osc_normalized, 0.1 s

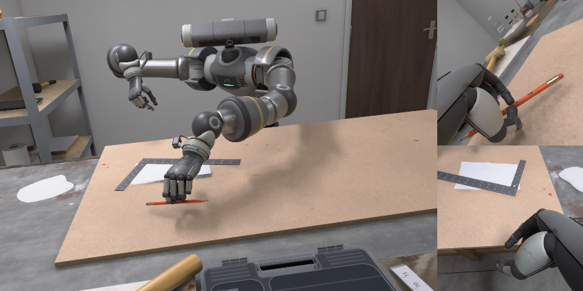R 614 -80 126, -43 38 -82, 89 34 -31, 9, tips 12 24 104, 13 55 105, 5 36 62, -8 34 55, -18 33 50. L 963 348 39, 34 7 -94, -92 -19 -34, 0, tips 14 -30 90, 16 -44 92, 5 -38 53, -8 -36 47, -19 -35 43. Camera 1432 867 444, -72 -59 -37, -61 79 -7

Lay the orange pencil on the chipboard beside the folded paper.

[0.000, 0.000, 0.000, 0.000, 0.000, 0.000, 0.77, 0.000, 0.000, 0.000, 0.000, 0.000, 0.000, 0.000, 0.000, 0.000, 0.000, 0.000, 0.000, 0.000, 0.000, 0.000, -0.001, -0.003, -0.039, 0.000, 0.000, 0.000, 1.00, 0.000, 0.000, 0.000, 0.000, 0.000, 0.000, 0.000, 0.000, 0.000, 0.000, 0.000, 0.000, 0.000, 0.000, 0.000]
